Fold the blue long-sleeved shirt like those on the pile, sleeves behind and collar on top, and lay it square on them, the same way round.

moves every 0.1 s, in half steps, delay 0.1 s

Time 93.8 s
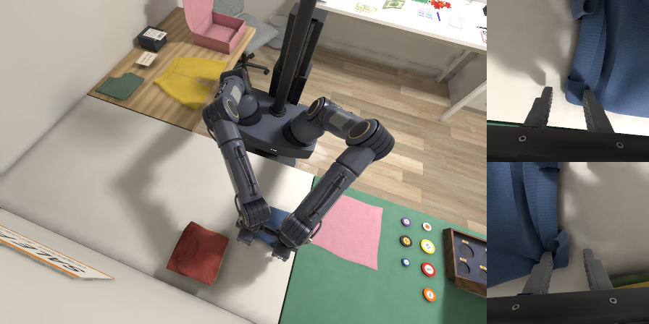C561 R515711287496599490461489409038e491633365 L543711276495599490539511591037e593618334

R488500476489500505500 L489500478488500504500
R489502478491500504500 L489500478491500504500
R489498481491500504500 L491498480491500504500
R490496483491500504500 L490496483491500504500
R492492486491500504500 L491492484491500504500
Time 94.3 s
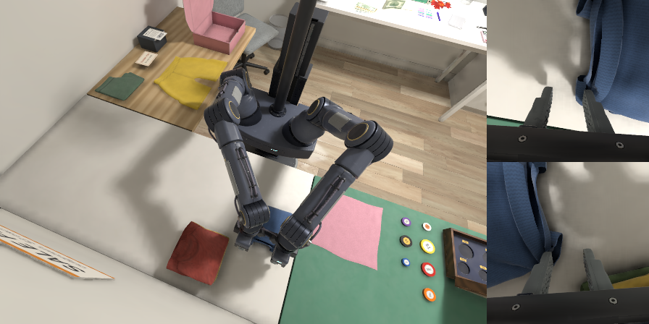C561 R512711281492598481462479410038e492634365 L541712270492598481539520590037e592619334

R495486489492500503500 L494484487492500503500
R495476493494500502500 L496474491492500503500
R496462498494500502500 L497460500494500502500
R499448506494500502500 L500450507496500501500
R505438514 L503440515496500501500
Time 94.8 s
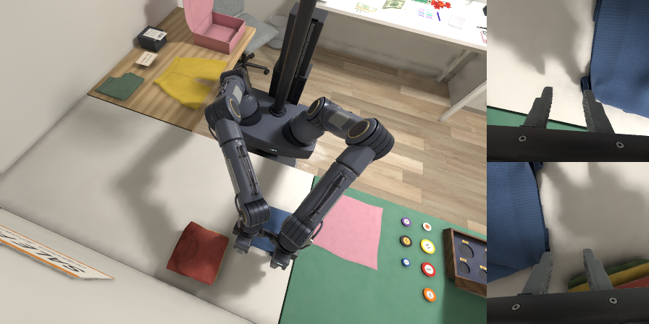C561 R511705279489596475462473411038e492630367 L539706267489596475538527588037e593615336

R508438521497500502500 L507438520497500502500
R507458517 L506456515497500502500
L503482508
hold
hold
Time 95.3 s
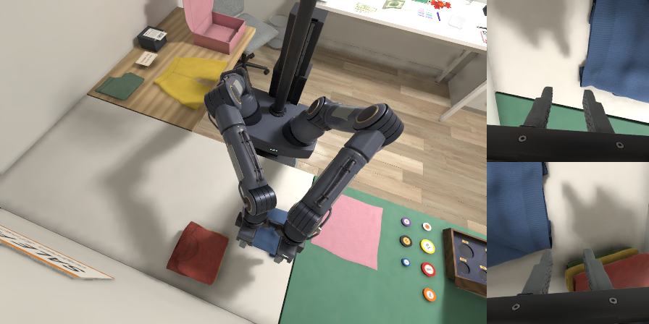C561 R512696281488596473463471412038e492625370 L540696270488596473538529588037e595610341

R498492514499502498500 L503494508
R495484528500504497500 L506490513500500503504
R492476545502506496500 L508484519496500505500
R491472553502508496500 L512482524495502506507
R487470558504510495500 L515478531494502509500
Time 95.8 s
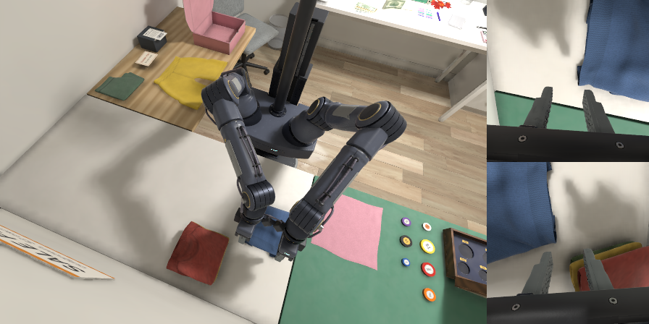C561 R511693287489596474459472413038e489618375 L542694272486595472537531587037e599607344

R486474559504510495500 L517476534494502512510
R482480557504512492500 L517480537492502513500
R477482558504512492500 L513486540491504511504
R473484556504514492500 L513492542491504511500
R473484556504516492500 L511496544492504513504
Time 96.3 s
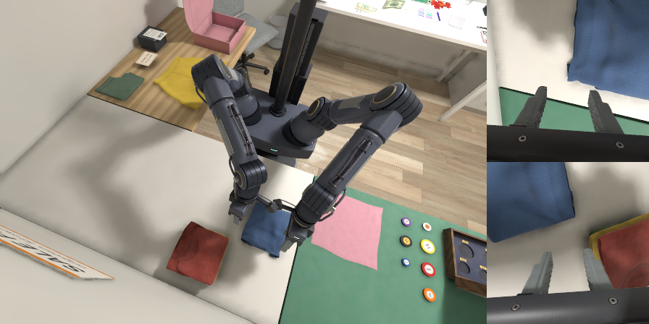C561 R507687301492597478450477417038e481608386 L546690281476591466536541584051e608600354

R469486556503518490500 L510498545490504514500
R466488556503518490500 L504498547490506514503
R464490557505518489500 L500498549489506515500
R463490555504518488500 L499498550489506515504
R462492554502518489500 L497500548490506514500
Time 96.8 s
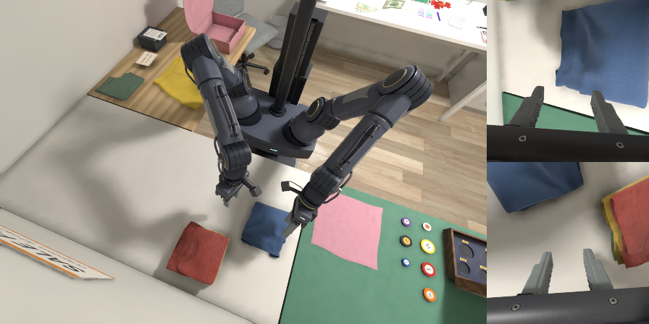C561 R498684315498598482435485425038e474602398 L547690292463584459533553578062e614596364

R462492554502518489500 L495500545490506514503
R464492553502518489500 L496504542490506514500
R463492551500520490500 L493508542490504514504
R463494551499520488500 L490516541489504513500
R460496551499520488500 L489520540489504513500
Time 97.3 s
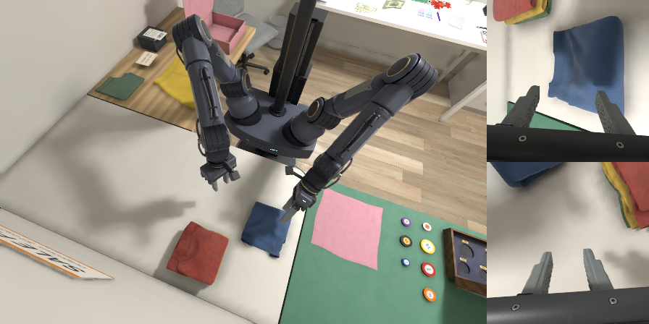C561 R489682328504598482422492437038e468597412 L546691303452574454529563571069e615593370

R459496549499518488500 L490520534493504510500
R460496548497518490500 L491518529494502509500
R466496541497516490500 L493516522496502508500
R475498530497512492500 L494512516496502505503
R486498515499506496500
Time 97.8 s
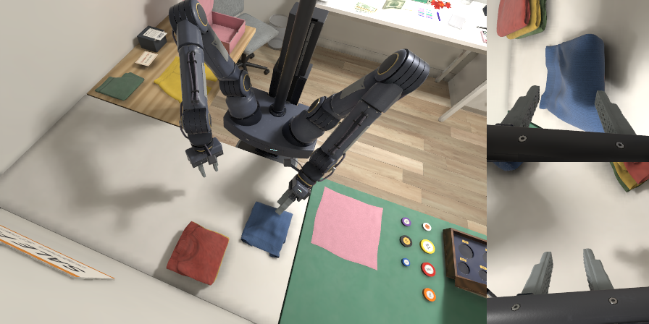C561 R479682339511597479413499450038e465594425 L543696310444567451526570567069e609592369

hold
hold
hold
hold
hold
L498502504
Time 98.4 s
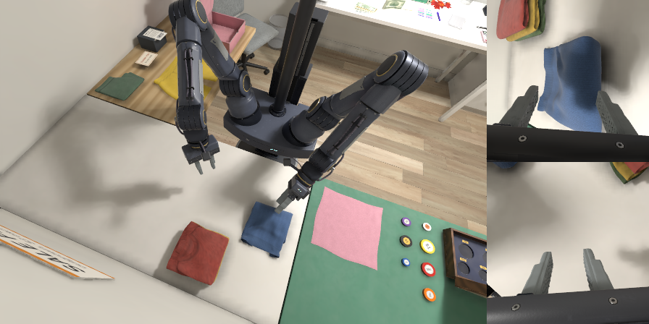C561 R478682340512597479412500452038e465594425 L543696311444567451526571566072e609592369

L493508505
R501500502 L487514506
L485518506
L486520505
L488520504
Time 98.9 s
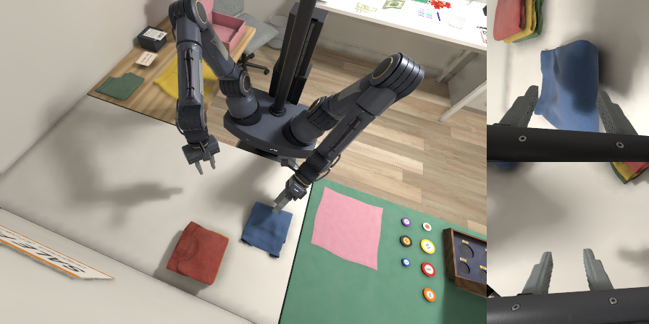C561 R478682340512597479412500452038e465594425 L540700312444567451526571566072e603593365

L488520501
L487522499
L488522496
L490522493
L490514490
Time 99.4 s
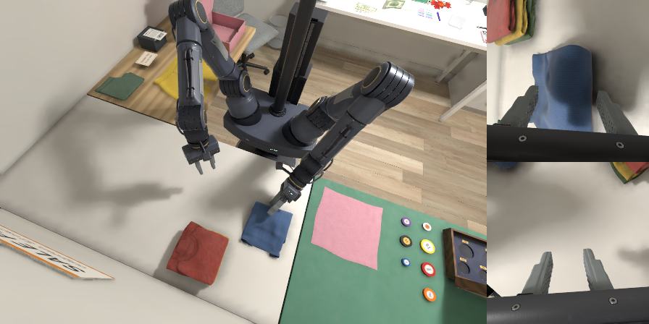C561 R478682340512597479412500452038e465594425 L537705311444567451526571566072e597596359

L491508487
L490502483
L489500478
L491502480
L491500480
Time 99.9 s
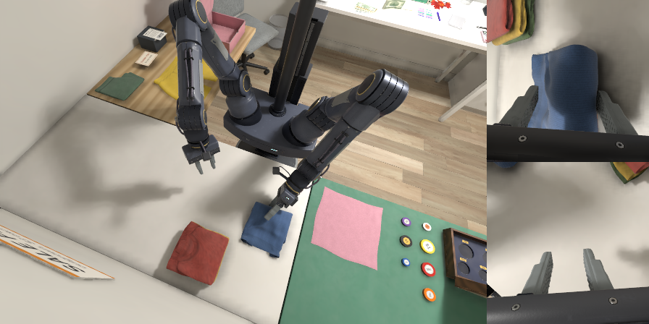C561 R478682341512597479412500452038e465594425 L535707307444567451526570566073e595597356

hold
hold
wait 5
L499500498498500501491
hold
hold
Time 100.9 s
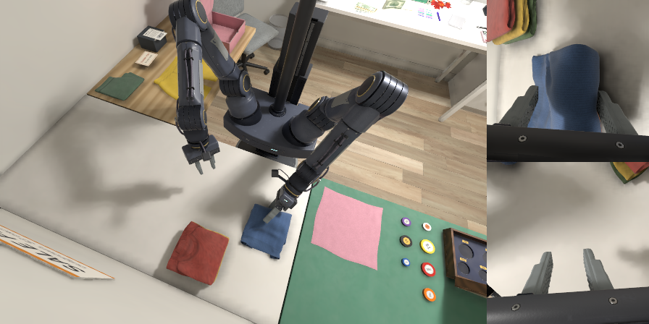C561 R478682340512597479412500452038e465594425 L534707305444567451526570567070e595598356

hold
L500498503498500501491
L502498506
L503502508498500501490
L503506508
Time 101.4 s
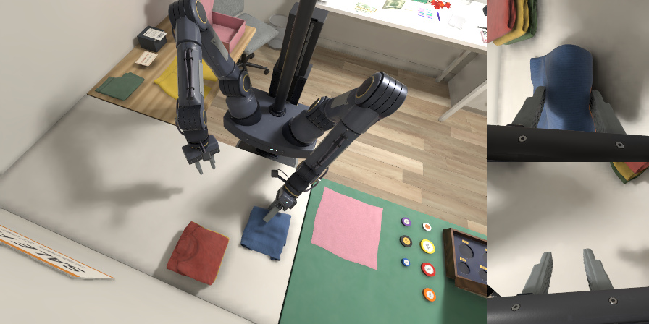C561 R478682340512597479412500452038e465594425 L534708305444566451526571566045e594598355

L503506508500500500490
L504506509
L504506509500500500490
L504508509500500500490
L504508509500500500490
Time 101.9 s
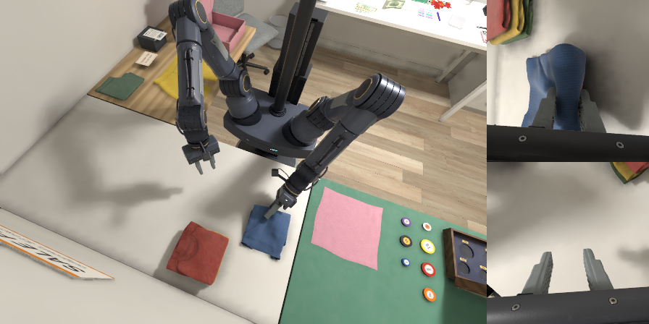C561 R478682340512597479412500452038e465594425 L535710307444566451526571566025e593599354

L504506509500500500490
L504506509500500500491
L504506509
L504508509
L503506508
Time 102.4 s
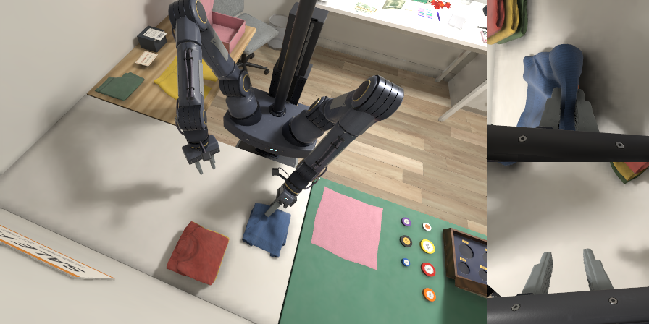C561 R478682340512597479412500452038e465594425 L536711309444566451526571566015e592599353

hold
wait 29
R501498502500500500503
R497496502 L501494502
R491494501497500500509 L500484500
R484490502493500497500 L499472498503500498500
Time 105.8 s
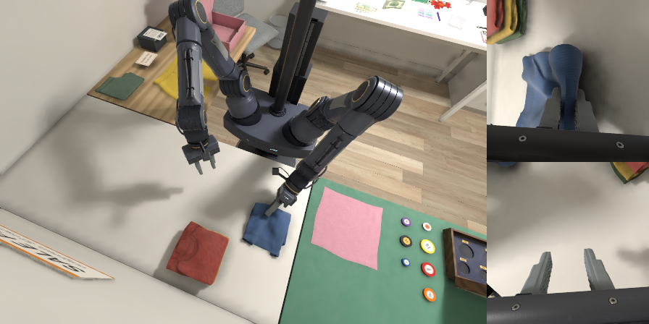C561 R477681340512597479412500452047e465594426 L536711309444566451525571566015e593599354

R481488501492500496509 L497462495506500498500
R474484499492502496500 L494450492508500497500
R472484498489502495508 L494444487512500496500
R468484496488500494500 L493438483515500494500
R468484496488500494508 L492438479517500493500
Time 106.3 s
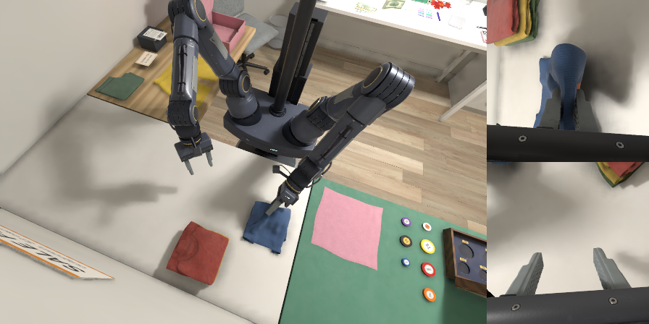C561 R471678340515595471412500452064e464594430 L534700307446571456527565571014e604594362

R468484493488502494500 L491440477519500492500
R470484492487502495507 L490442475521500492500
R471486491487500495500 L488442479523500491500
R471488491485500493507 L487444478523500491500
R470490489487502492500 L485446479523498491500
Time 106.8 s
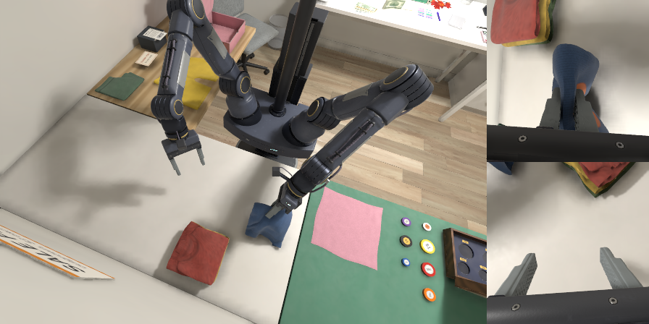C561 R463675337520590461412500453085e462594433 L532685301452582470531549581014e613597360

R472488488487502492507 L485448476523498491500
R472488485485500493500 L484448474526496491500
R472490485485500493506 L484452474526494491500
R473492482485502493500e477512502 L485458476521494492500
R472490481484502492506 L487466478520492493500
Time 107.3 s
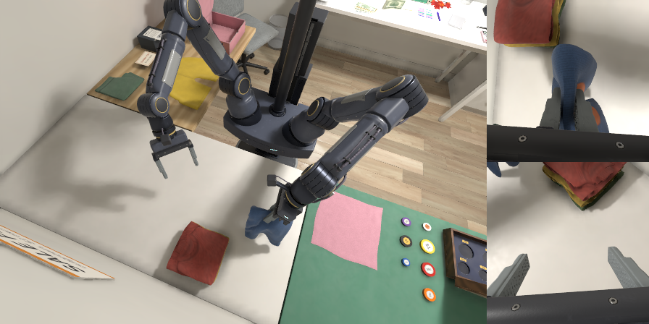C561 R456672334526583451411500454099e458596434 L528672294459590486531528591014e607601353

R472492481484502492500 L486472480520490493500
R473492480484500492503 L487474482518488494500
R479494481485500493500 L487476482517486496500
R481494484487500495500 L488478484517482496500
R486494488490502497500 L487480485517480496500
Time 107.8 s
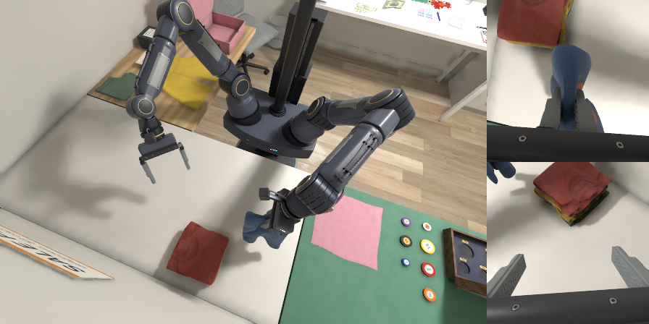C561 R449671328531574440411500454108e453600433 L524665288464593497523512597014e599605346

R493496493493502497500 L485482486513478498500
R498496497 L487484485513476498500
L486484488514476500500
L486488488514476500500
L488488486514478500500
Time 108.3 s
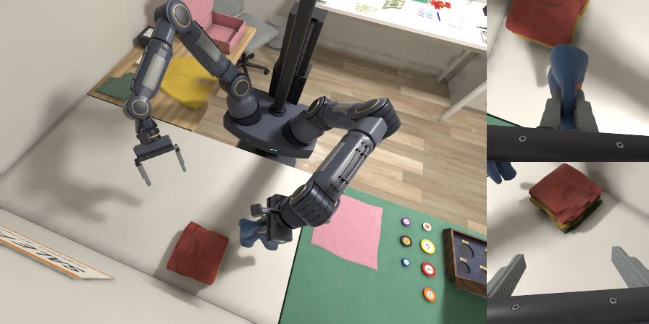C561 R447670326532571437411500455108e452601433 L520661284466594502503499600014e591609342

L485490486514478500500
L485492486514478502500
L484494487514478502500
L486494488514478502500
L485494489514478502500
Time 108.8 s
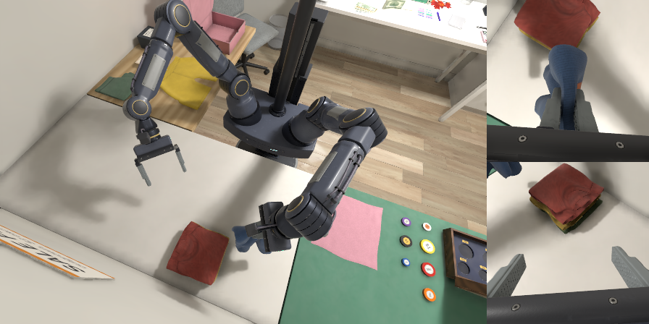C561 R447670326532571437411500455108e452601433 L516659280464593508484486598014e584614338

L485494489512478504500
L483494490512478504500
L483494490512478504500
L482496488512478504500
L482496488512478506500
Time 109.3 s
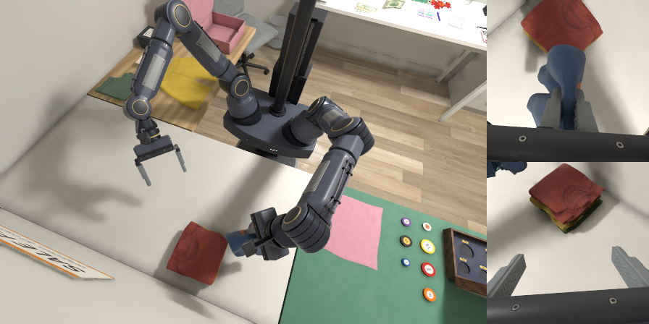C561 R447670326532571437411500455108e452600433 L512658277460591511466475591014e578620335

L481496491512478506500
L481496491512478506500
L480498492512480506500
L479498491513480508500
L480498492513480508500
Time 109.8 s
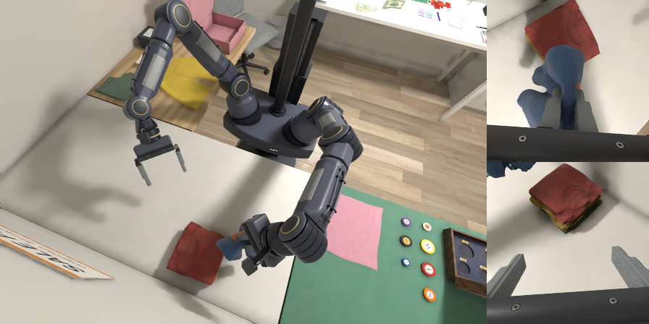C561 R447670326532571437411500455108e452600433 L506658274453587512452463580014e573625332

L479498491511478509500
L477498492511478509500
L477500492511478509500
L475500493513480511500
L477498492511480512500
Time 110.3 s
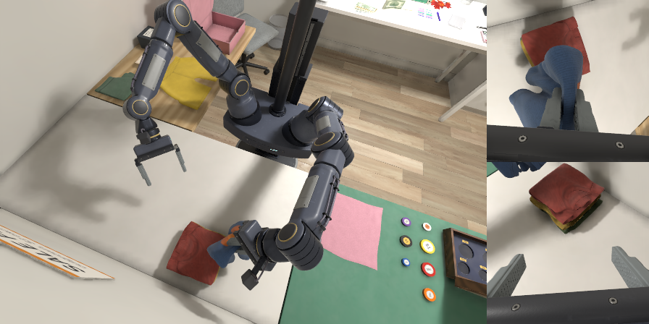C561 R447670326532571437411500455108e452600433 L500658271444582511442452565014e570629331

L475500493511480512500
L474500494511480512500
L472500495511480512500
L469500495511480512500
L468500496509480513500
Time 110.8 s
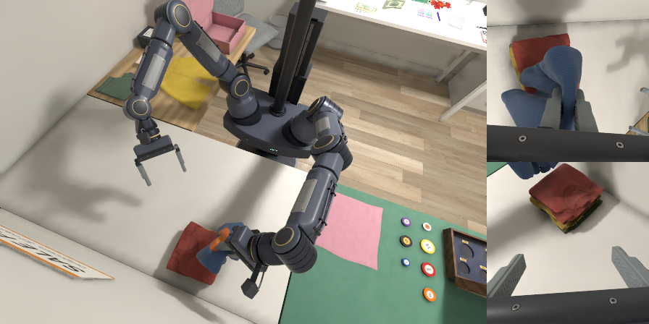C561 R447670326532571437411500455108e452600433 L493658269435575509437440550014e571630330

L466500497508480514500
L467500499508480514500
L464502501509480516500
L458504503509480516500
L455504502508482514500
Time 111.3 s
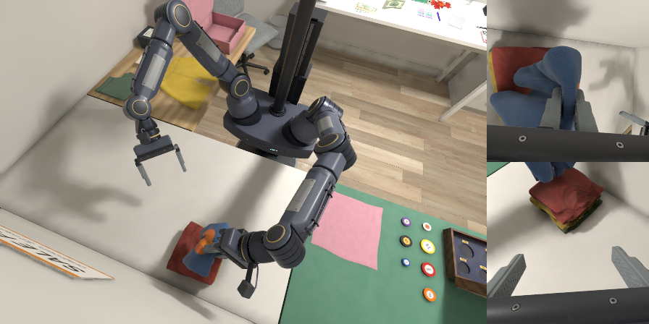C561 R447670326532571437411500455108e452600433 L482660268424565501439428532014e574628330

L458504503506484513500
L463504507506486513500
L472500505504488509500
L482500503503492508500
L491500504
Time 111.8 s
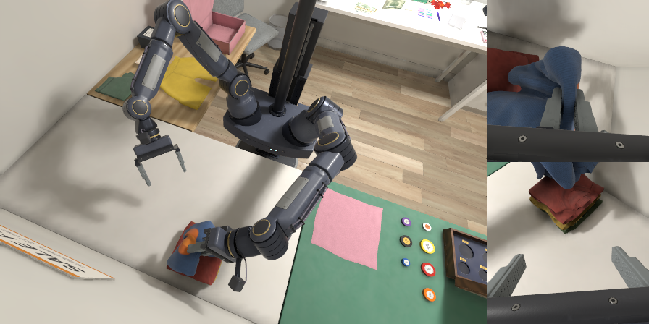C561 R447670326532571437411500455108e452600433 L473660269419559495442422523014e572628331

hold
hold
hold
L503498500
hold
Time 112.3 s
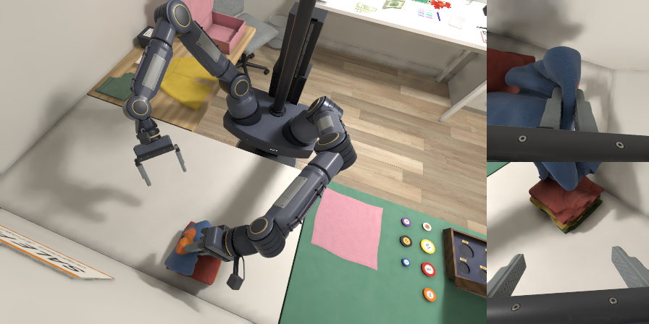C561 R447670326532571437411500455108e452600433 L472661269419558495443421522014e573628331

R503498500
hold
R503500500
R503500500
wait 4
L498494504
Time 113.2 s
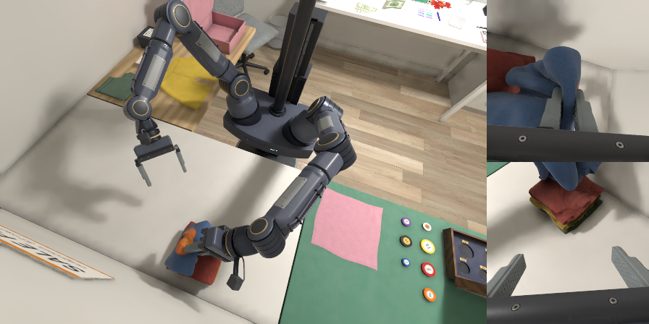C561 R447671326532571437411500455108e452601433 L473661269419558495443421522014e573628331

L492488506501500502500
L484482509501500504500
L480480509503500508500
L473484514504500509500
L467488516504500509500
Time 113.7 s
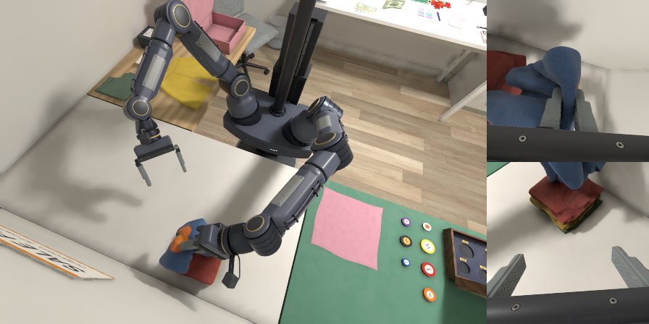C561 R447671326532571437411500455108e452601433 L468657270416555496446419521014e570629331

L464494518504498509500
L462496519504498509500
L462498519505500511500
L461496521504500512500
L461498521504500512500
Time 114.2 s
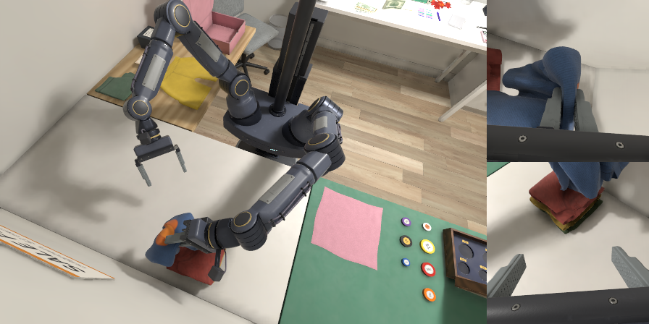C561 R447671326532571437411500455108e452601433 L458657275412548497453414518014e565631331

L461498521503500510500
L458504520505500511500
L458506520505500511500
L462512519504500509500
L470516516501500509500
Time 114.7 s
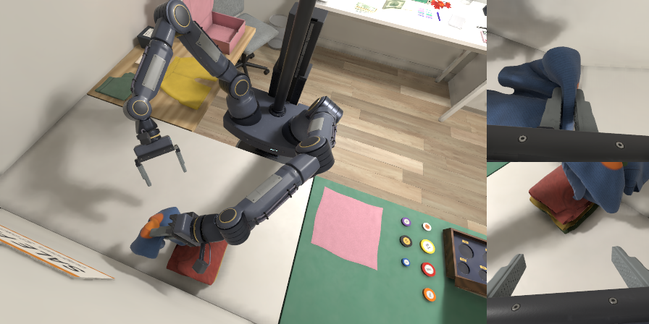C561 R447671326532571437411500455108e452601433 L447658279408540499460410515014e560636332

L478522513502500506500
L489522508
L496518505
L500516503
hold
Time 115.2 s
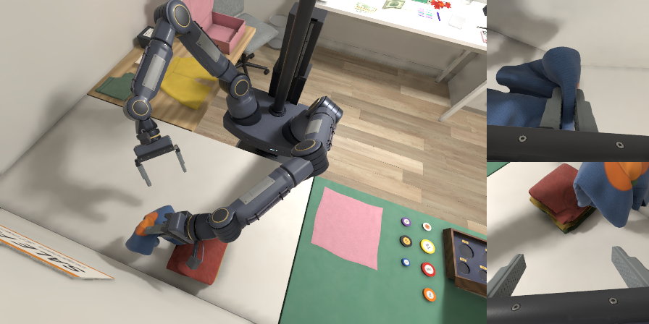C561 R447671326532571437411500455108e452601433 L443664281408538499462409515014e558639331

hold
hold
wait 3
L504498502
L506498501
L506496501
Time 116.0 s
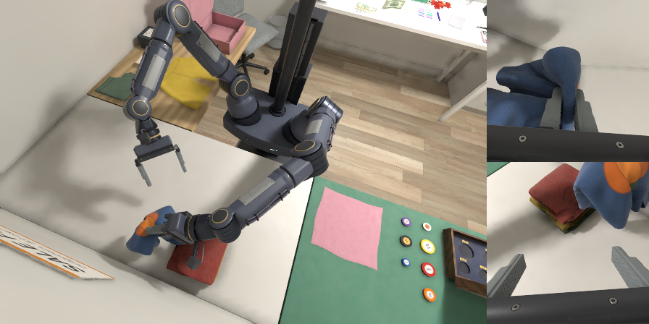C561 R447671326532571437411500455108e452601433 L443665281408538499462409515014e559639331

L504496502
hold
hold
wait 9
L496502505
L489506508501500502500
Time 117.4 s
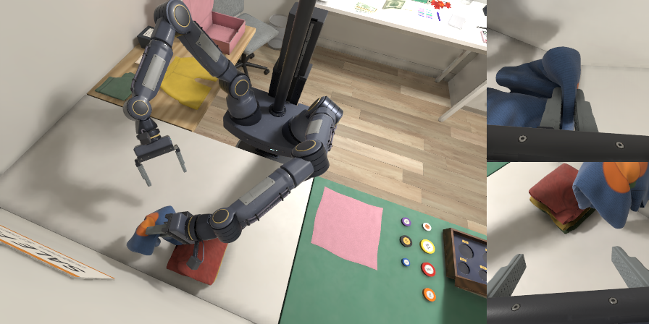C561 R447671326532571437411500455108e452601433 L443665281408538499462409515014e558639331

L481514511502500503500
L483520510
L489526508
L496526505
L501530502
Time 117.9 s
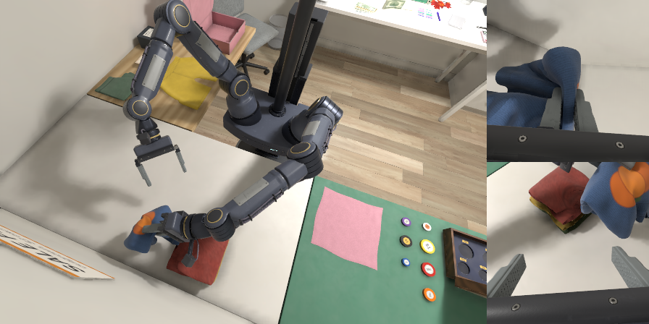C561 R447671326532571437411500455108e452601433 L439670283407537500463408514014e556643331

L506532498499500498500
L512526496498500497500
L519520496498500497500
L527514493498500497500
L535512487499500496500
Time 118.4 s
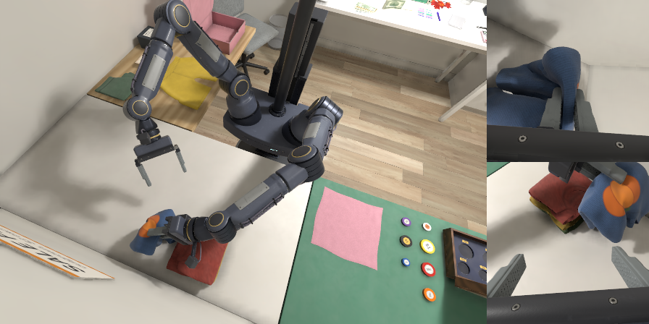C561 R447671326532571437411500455108e452601433 L442677282408540499461409516014e558644329

L538510485499500496500
L537510486499500496500
L535510487498500497500
L532510490498500497500
L532510487499500496500
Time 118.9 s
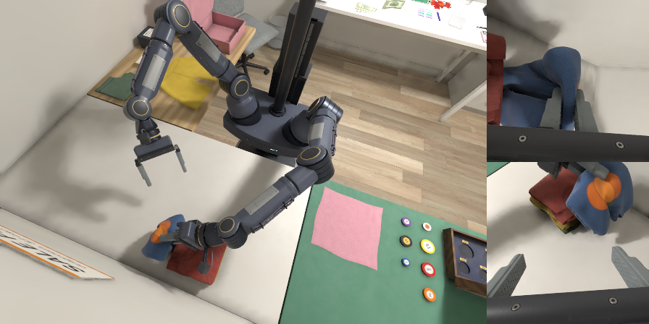C561 R447671326532571437411500455108e452601433 L450681278410543498457411517014e564642327

L532508487499500496500
L534508489499500496500
L534508489
L534510489498500497500
L534510489
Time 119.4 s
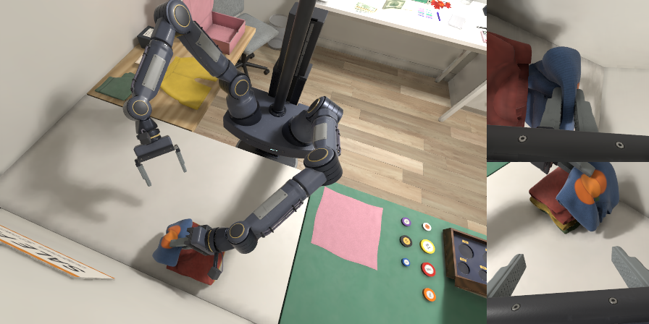C561 R447671326532571437411500455108e452601433 L458683275412547498454413518014e569641326

L532508490499500496500
L531508488
L532510487499500498500
L532512487499500498500
L526508491
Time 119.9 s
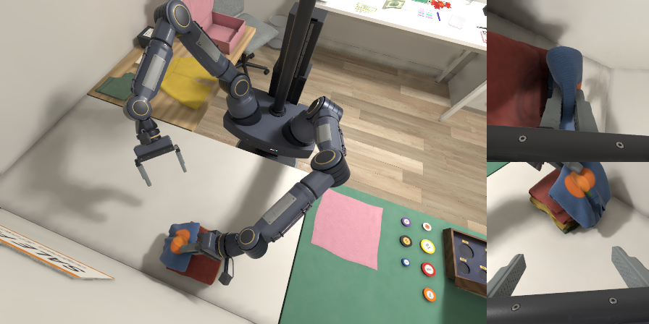C561 R447671326532571437411500455108e452601433 L466686271413549497452414519014e575641324

L519504496499500498500
L512502499
hold
hold
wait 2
L507500500
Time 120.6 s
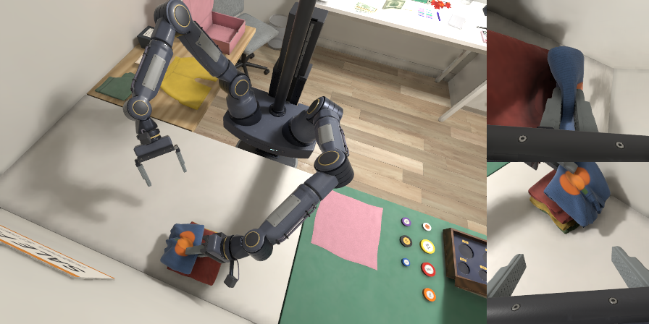C561 R447671326532571437411500455108e452601433 L468687271413549497451415519014e576641324

L512502496
L520504493
L524506493
L527508490
L526508491
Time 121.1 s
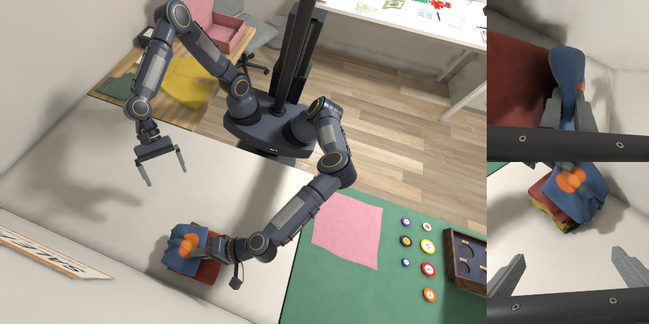C561 R447671326532571437411500455108e452601433 L472689269413549497451415519014e579642323

L527510490
L526508491
L527508490
L527508490
L527508490
